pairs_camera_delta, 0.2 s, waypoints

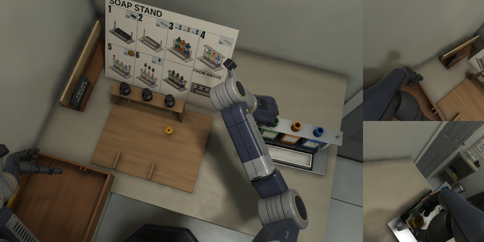R 222 -17 982, 1 35 94, 99 -12 4, 29, tips 15 25 124, 23 69 126, 6 69 125, -10 40 66, -21 39 60. L -367 110 897, 60 -2 80, 75 36 -56, 96, tips 15 12 123, 21 -106 124, 4 -106 125, -13 -107 122, -28 -104 102. Base. Camera 1072, -1 -35 -94

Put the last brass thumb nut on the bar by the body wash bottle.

R: position x=-81 y=-8 z=-22 rotation rx=-0.1 ry=-0.1 rz=-0.6 grip=+6 thumb thumb_x=+0 thumb_y=-3 thumb_z=+0 index index_x=+0 index_y=+3 index_z=-1 middle middle_x=+0 middle_y=+3 middle_z=+0 ring ring_x=+0 ring_y=+0 ring_z=+0 little little_x=+0 little_y=+0 little_z=+0 | L: position x=+0 y=+0 z=+0 | base forward=+0 left=+0 turn_left=+0.0
